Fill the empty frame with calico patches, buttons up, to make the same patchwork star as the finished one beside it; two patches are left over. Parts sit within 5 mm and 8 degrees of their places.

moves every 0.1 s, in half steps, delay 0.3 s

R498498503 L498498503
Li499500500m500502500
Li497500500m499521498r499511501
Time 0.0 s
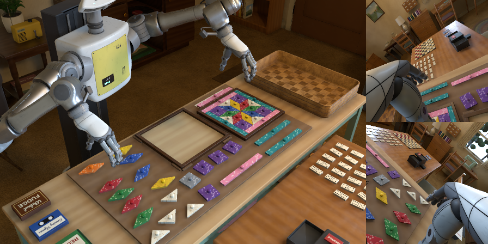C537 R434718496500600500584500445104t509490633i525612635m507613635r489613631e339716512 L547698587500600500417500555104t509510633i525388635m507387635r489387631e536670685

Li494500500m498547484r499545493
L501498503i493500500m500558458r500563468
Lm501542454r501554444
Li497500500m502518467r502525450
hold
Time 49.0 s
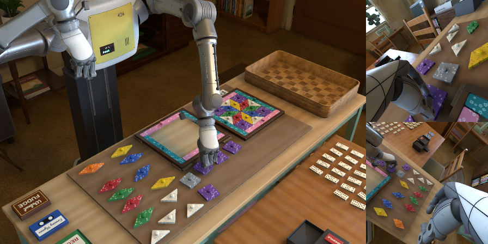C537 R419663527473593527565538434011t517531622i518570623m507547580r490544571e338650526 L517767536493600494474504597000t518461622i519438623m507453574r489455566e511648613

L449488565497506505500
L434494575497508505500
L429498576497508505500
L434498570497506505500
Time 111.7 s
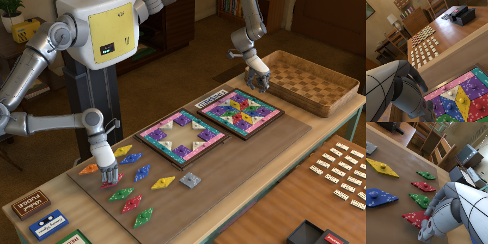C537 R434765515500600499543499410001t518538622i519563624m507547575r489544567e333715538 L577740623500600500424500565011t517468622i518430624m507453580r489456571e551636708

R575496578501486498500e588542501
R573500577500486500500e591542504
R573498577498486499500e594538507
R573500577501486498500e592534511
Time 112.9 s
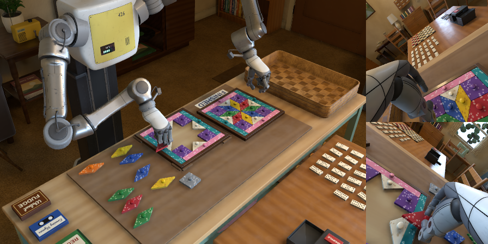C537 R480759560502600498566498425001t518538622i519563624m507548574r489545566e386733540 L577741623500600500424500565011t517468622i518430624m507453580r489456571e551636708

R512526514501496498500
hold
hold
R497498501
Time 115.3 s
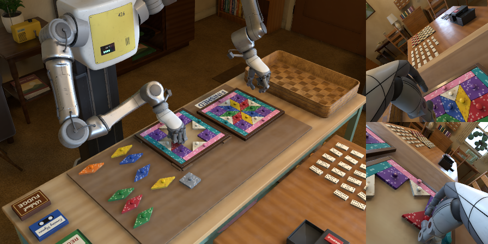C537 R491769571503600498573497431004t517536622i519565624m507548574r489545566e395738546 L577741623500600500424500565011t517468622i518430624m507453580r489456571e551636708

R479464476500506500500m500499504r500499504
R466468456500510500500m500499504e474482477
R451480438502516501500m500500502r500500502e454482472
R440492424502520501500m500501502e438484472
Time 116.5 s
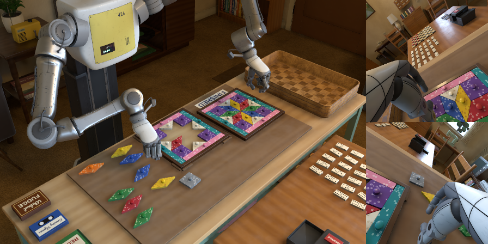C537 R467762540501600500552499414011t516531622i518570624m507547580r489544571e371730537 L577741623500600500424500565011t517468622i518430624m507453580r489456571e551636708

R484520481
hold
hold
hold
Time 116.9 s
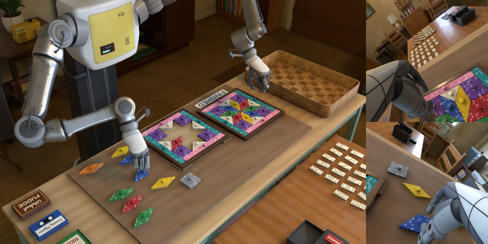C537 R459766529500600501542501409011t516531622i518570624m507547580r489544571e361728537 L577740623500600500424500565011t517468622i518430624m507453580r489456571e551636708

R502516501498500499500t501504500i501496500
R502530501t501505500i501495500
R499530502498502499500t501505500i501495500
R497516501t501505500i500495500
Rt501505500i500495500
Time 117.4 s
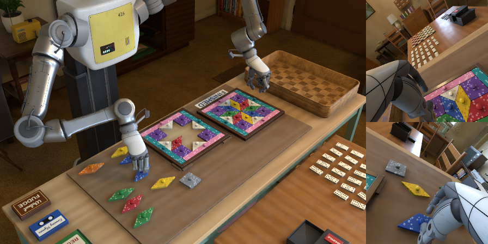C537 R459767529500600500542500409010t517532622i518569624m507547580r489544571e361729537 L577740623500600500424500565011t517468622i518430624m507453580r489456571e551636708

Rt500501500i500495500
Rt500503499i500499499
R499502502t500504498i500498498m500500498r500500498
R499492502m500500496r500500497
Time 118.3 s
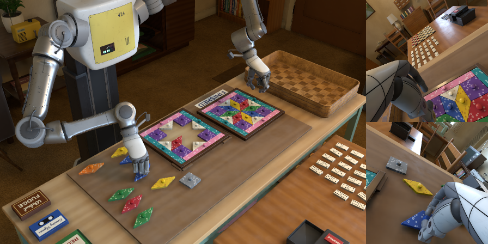C537 R459769529500600499541499409001t518538622i519563623m507548577r489544568e361730538 L577741623500600500424500565011t517468622i518430624m507453580r489456571e551636708

R518472551500462500500
R518486551500460500500
R518496551501460498500
R518500551501462498500
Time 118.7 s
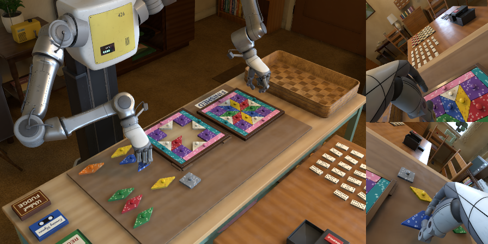C537 R462760536500600499559499419002t518538622i519563623m507548574r489544566e362725534 L577740623500600500424500565011t517468622i518430624m507453580r489456571e551636708

R518500551501462498500
R518498551501460498500
R518498551501460498500
R517498550501460498500
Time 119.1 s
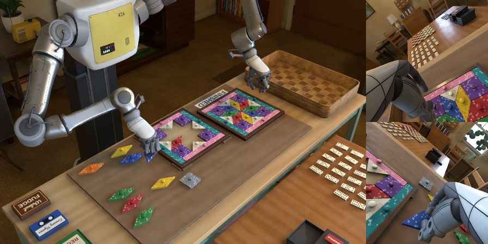C537 R467759547501600499578498438002t518538622i519563623m507548573r489544566e363724533 L577740623500600500424500565011t517468622i518430624m507453580r489456571e551636708

R517500550503462499500e516484489
R519498549501462498500
R518498551500460500500
R518498551500460500500
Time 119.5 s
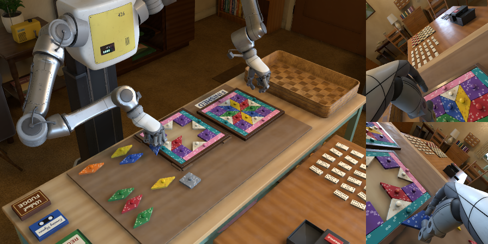C537 R470759556502600499591498459002t518538622i519563623m507548573r489544566e365723532 L577741623500600500424500565011t517468622i518430624m507453580r489456571e551636708

R518498551503462499500
R518498551503462499500
R517498550501460498500
R518498548501460498500
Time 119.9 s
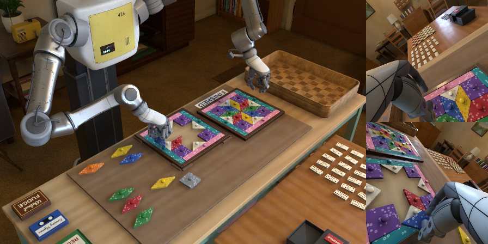C537 R474759566502600499599498486002t518538622i519563623m507548573r489544566e370720530 L577741623500600500424500565011t517468622i518430624m507453580r489456571e551636708

R518498548501462498500
R519498549503462499500
R518498548502462501500
R515500544500462500500
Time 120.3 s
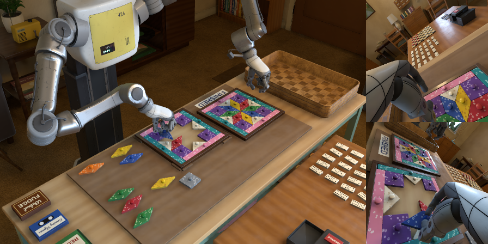C537 R479759577502600500598498517002t518538622i519563623m507548573r489544566e378717528 L577741623500600500424500565011t517468622i518430624m507453580r489456571e551636708

R510516534501466498500
R507530523503474499500
R503526511503486499500
hold
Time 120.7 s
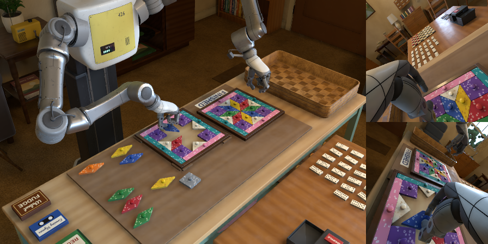C537 R483759586502600501592498540002t518538622i519563623m507548573r489544566e385713527 L577741623500600500424500565011t517468622i518430624m507453580r489456571e551636708

hold
hold
hold
R496508500
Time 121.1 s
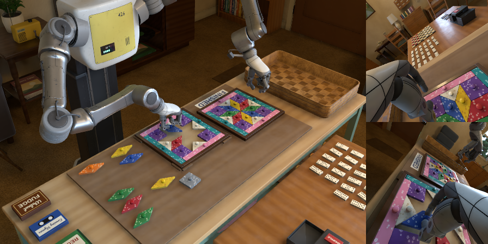C537 R484764589502600502586497551002t518538622i519563623m507548573r489544566e388713527 L577741623500600500424500565011t517468622i518430624m507453580r489456571e551636708

R493518500
R493524503
R496522502
R496514502
R495508501
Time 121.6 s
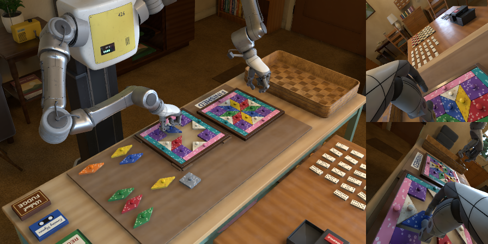C537 R484766589502600502586497551002t518538622i519563623m507548573r489544566e387715527 L577741623500600500424500565011t517468622i518430624m507453580r489456571e551636708

R495504501
hold
hold
R497498501t499501500i500498500
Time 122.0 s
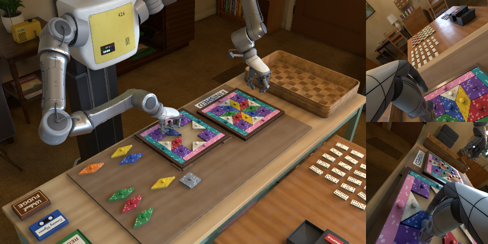C537 R483769589502600503586497551002t518538622i519563623m507548573r489544566e386717528 L577741623500600500424500565011t517468622i518430624m507453580r489456571e551636708

Rt500500501i500500501
Rt500499500i500501500
R498498499
Rt500499499i500501499
R498494499t500498500i500502500
R496484500t499496500i499504500
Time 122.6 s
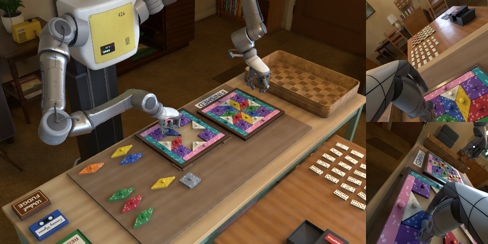C537 R483769589502600503586497551003t517537622i519565624m507548573r489544566e386717528 L577741623500600500424500565011t517468622i518430624m507453580r489456571e551636708

R490472494m500500501r500500501
R478464478498496499500i499503500m500500504r500500503e484458476
R462466458498494499500t500498500m500500505r500500504e464440467
R446478439499490502500i500501500m500500505e444428464
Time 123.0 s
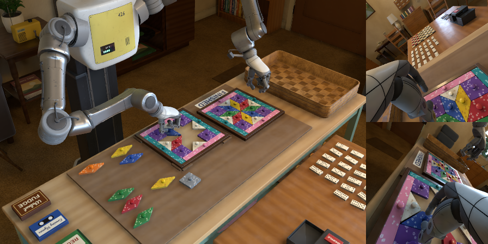C537 R483767589502600502586497551008t517533622i518568623m507548574r489544566e386715527 L577741623500600500424500565011t517468622i518430624m507453580r489456571e551636708

R432492427501488503500r500500502
R426496421499486502500
R426500418499486502500
R427500419499486502500
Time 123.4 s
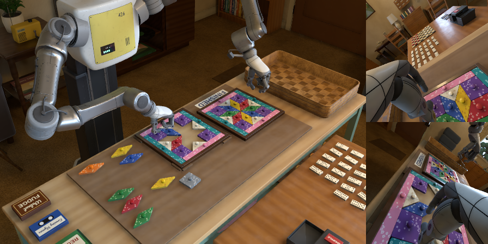C537 R473762578502600502583498556011t517532622i518570623m507547579r489544570e375702521 L577740623500600500424500565011t517468622i518430624m507453580r489456571e551636708

R429500420499488502500
R432498424498488503500
R437500430498488503500
R450512447499488502500
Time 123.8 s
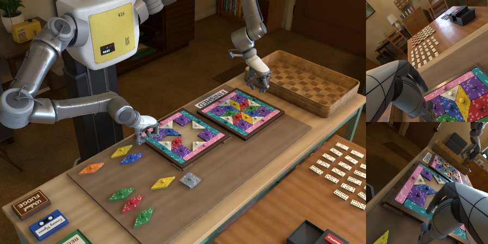C537 R460762563502600501578498563011t517532622i518570623m507547580r489544571e362690519 L577740623500600500424500565011t517468622i518430624m507453580r489456571e551636708

R465526465499490502500
R481522484
hold
hold
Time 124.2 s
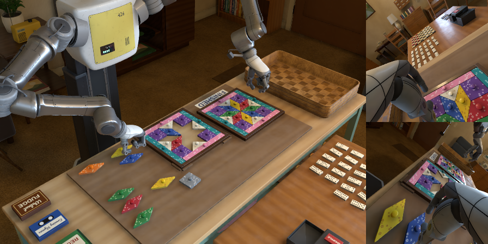C537 R448764550501600500572499569011t517532622i518570623m507547580r489544571e352679519 L577740623500600500424500565011t517468622i518430624m507453580r489456571e551636708

hold
hold
R499516502t500502500i500499500
R500530500t501505500i501495500
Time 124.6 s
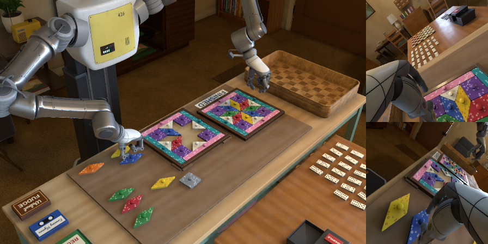C537 R447766549500600500571500570011t517532622i518570623m507547580r489544571e351679519 L577741623500600500424500565011t517468622i518430624m507453580r489456571e551636708

R500530500
R500516500t501505500i501495500
Rt501505500i500495500
Rt500499500
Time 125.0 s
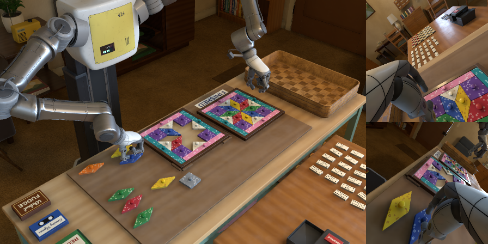C537 R447770549500600500571500570007t517534622i519567624m507547580r489544571e352681519 L577740623500600500424500565011t517468622i518430624m507453580r489456571e551636708

Rt500501500i499501501
Rt500504499i500499499m500500499r500500499
R497490501m500500497r500500497
R501478503
R515464509500506500500t500503499i500498499m500500497r500500497
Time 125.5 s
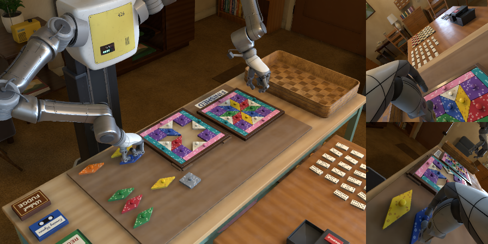C537 R447771549500600500571500570003t517536622i519563623m507547580r489544571e353683519 L577740623500600500424500565011t517468622i518430624m507453580r489456571e551636708

R533458520500516500500m500500497r500501498
R557454530500526500500
R577456539500534500500
R588470544501540498500
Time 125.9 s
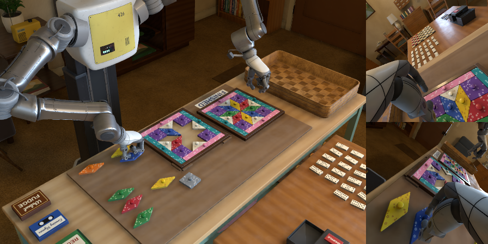C537 R449766550500600500573500568002t518538622i519564623m507547576r489544567e353681519 L577740623500600500424500565011t517468622i518430624m507453580r489456571e551636708

R589488546501542498500
R589498546502542497500
R589498546500542496500
R590498545499542497500
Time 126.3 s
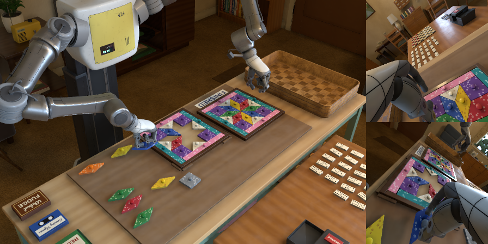C537 R465759557499600501588500548002t518538622i519564623m507547574r489545566e364691519 L577741623500600500424500565011t517468622i518430624m507453580r489456571e551636708

R590500545499542497500
R592500546499542497500
R589500546498540496500e601562545
R584500543498540496500
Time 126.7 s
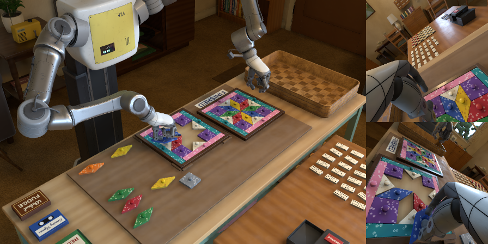C537 R481759565500600501597499524002t518538622i519564623m507547574r489545566e376704522 L577740623500600500424500565011t517468622i518430624m507453580r489456571e551636708

R577502539499540497500
R559518531499536497500
R539532521498528499500
R516528512
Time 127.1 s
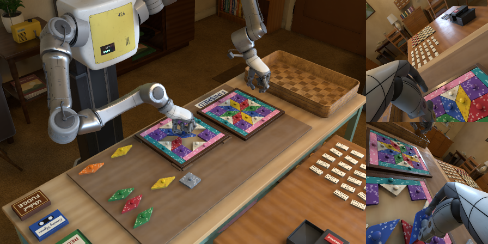C537 R502759574502600501600498492002t518538622i519564623m507547574r489545566e401719533 L577741623500600500424500565011t517468622i518430624m507453580r489456571e551636708

R502512504498506499500
hold
hold
Rt499502499i500497499r500500499
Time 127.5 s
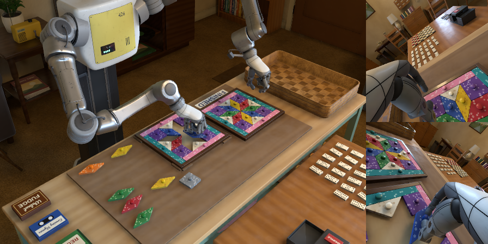C537 R509764578502600501597498476002t518538622i519564623m507547574r489545566e407725539 L577741623500600500424500565011t517468622i518430624m507453580r489456571e551636708

Rt499502499i501497499
R497504501500498500500t499502499
R494514499t499503499
R495520497500498500500t499503499
R497522498t499503499
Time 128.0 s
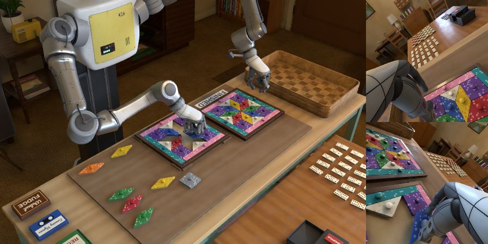C537 R509764578503600500597497476002t518537622i519564623m507547574r489545565e407725539 L577741623500600500424500565011t517468622i518430624m507453580r489456571e551636708

R498518499t499503499
R500512500t499503499
R501506498t499503499
Rt499503499
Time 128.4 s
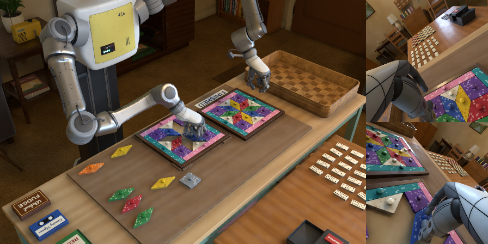C537 R509768578502600500597498477002t518537622i519564623m507547574r489545565e405727540 L577741623500600500424500565011t517468622i518430624m507453580r489456571e551636708

Rt499503499
Rt499503499
Rt499503499
Rt500501500i500499500
